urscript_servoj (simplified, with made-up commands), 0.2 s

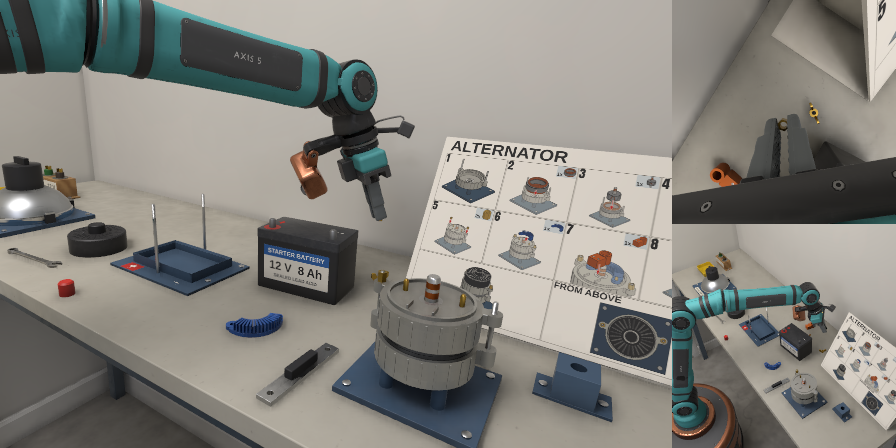R joints 8 9 88 -8 64 -154, 815 -134 123, 30 -17 -94, -52 -86 -1, 9. Base. Camera 214 -583 318, 71 65 -29, 69 -72 5
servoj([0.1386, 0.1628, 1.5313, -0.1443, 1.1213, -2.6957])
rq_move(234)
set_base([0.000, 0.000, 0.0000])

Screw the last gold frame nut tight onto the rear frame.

servoj([0.2104, 0.1021, 1.5798, -0.1431, 1.1446, -2.7108])
rq_move(255)
set_base([0.000, 0.000, 0.0002])
